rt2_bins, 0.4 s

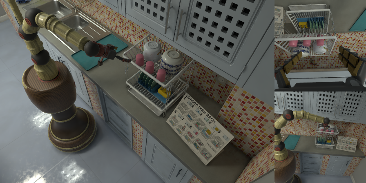R 592 -344 514, 69 34 -64, -44 90 0, 132. Base. Camera 368 -1328 1424, 19 58 -79, 95 -31 0

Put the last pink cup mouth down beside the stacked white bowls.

1 128 128 128 128 128 128 0 128 128 128
